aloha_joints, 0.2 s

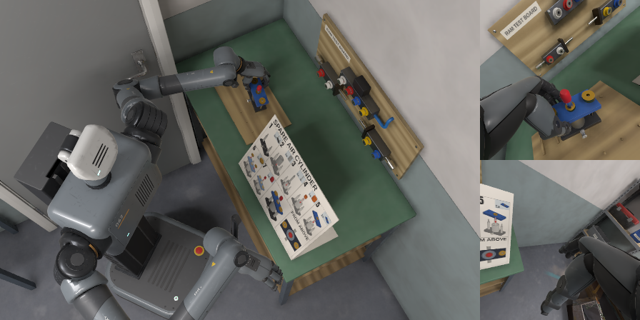R joints 72 47 -59 112 -130 89 -105, 505 2 295, 0 0 -100, 100 0 0, 96, tips 17 -13 122, 29 106 124, 6 107 125, -18 107 121. L joints -46 29 43 113 47 -55 13, 204 670 130, 5 -4 -100, -72 -69 -1, 42, tips 16 -18 124, 26 -76 125, 6 -76 125, -14 -43 56. Torso joints 730. Camera 621 -265 1745, -20 35 -91, 91 41 -4
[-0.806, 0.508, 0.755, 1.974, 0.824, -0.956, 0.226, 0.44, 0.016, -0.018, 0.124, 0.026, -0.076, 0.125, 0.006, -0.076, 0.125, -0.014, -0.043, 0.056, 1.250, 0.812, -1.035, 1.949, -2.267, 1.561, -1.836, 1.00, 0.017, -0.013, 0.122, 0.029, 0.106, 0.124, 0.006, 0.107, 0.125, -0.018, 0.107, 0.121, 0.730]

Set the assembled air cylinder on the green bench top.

[-0.753, 0.576, 0.777, 1.861, 0.861, -0.954, 0.214, 0.28, 0.020, -0.048, 0.115, 0.025, -0.061, 0.122, 0.006, -0.061, 0.120, -0.013, -0.042, 0.057, 1.248, 0.816, -1.034, 1.953, -2.266, 1.559, -1.836, 1.00, 0.017, -0.013, 0.122, 0.029, 0.106, 0.124, 0.006, 0.107, 0.125, -0.018, 0.107, 0.121, 0.731]
